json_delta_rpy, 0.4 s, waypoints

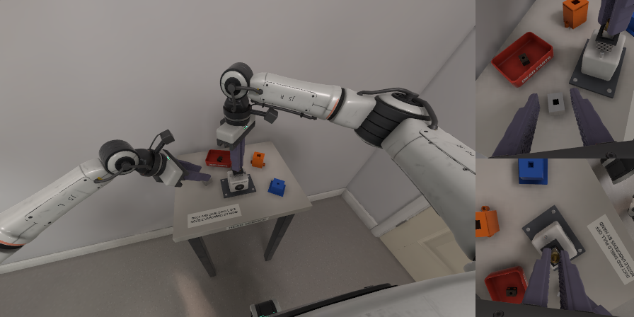R 499 -96 894, -1 0 -100, -74 67 1, 12. L 536 25 844, 34 -58 -74, -86 -51 0, 46. Base. Camera 150 -18 1270, 70 -16 -70, -22 -98 0

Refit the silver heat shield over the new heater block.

{"right": {"position": {"x": -1.0, "y": 0.2, "z": 0.0}, "rotation": {"roll": 0.0, "pitch": 0.0, "yaw": -28.2}, "grip": 0.00}, "left": {"position": {"x": 3.3, "y": -4.9, "z": -18.5}, "rotation": {"roll": 0.0, "pitch": -0.1, "yaw": -0.1}}, "base": {"forward": -0.1, "left": 0.0, "turn_left": 0.0}}
